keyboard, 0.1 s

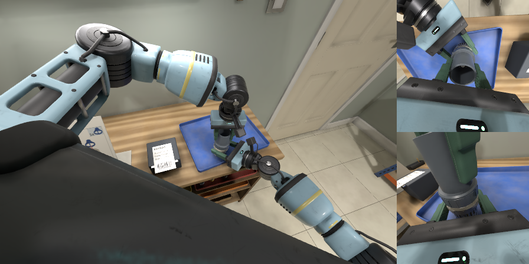R 87 539 352, -75 25 61, 63 0 78, 60. L 96 463 345, -1 100 1, -100 -1 -1, 48. Base. Head 23 52. Camera 586, 0 78 62, 100 0 0

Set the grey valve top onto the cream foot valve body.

R> x11 L> a1 e5 z12
